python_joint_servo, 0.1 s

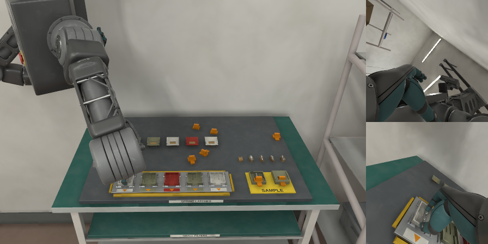R joints -14 70 -65 126 -14 -20 35, 136 -175 49, 1 2 -100, 49 87 3, 17, tips 15 24 124, 15 69 125, 6 43 72, -10 40 64. L joints -54 13 -7 138 155 -81 13, 146 147 518, -40 -20 90, -79 57 -22, 96, tips 15 12 123, 21 -106 124, 4 -106 125, -13 -107 122. Torso joints 567. Base. Camera -119 -1053 873, 42 73 -54, 87 -50 0
right.servo_j([-0.248, 1.214, -1.132, 2.194, -0.247, -0.357, 0.617])
right.gripper.move(0.017)
right.move_thumb(0.015, 0.024, 0.124)
right.move_index(0.015, 0.069, 0.125)
right.move_middle(0.006, 0.043, 0.072)
right.move_ring(-0.010, 0.040, 0.064)
left.servo_j([-0.950, 0.219, -0.117, 2.409, 2.697, -1.408, 0.220])
left.gripper.move(0.096)
left.move_thumb(0.015, 0.012, 0.123)
left.move_index(0.021, -0.106, 0.124)
left.move_middle(0.004, -0.106, 0.125)
left.move_ring(-0.013, -0.107, 0.122)
torso.move(0.567)
base.move(0.000, 0.000, 0.000)

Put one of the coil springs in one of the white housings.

right.gripper.move(0.018)
right.move_thumb(0.015, 0.022, 0.124)
right.move_index(0.015, 0.071, 0.125)
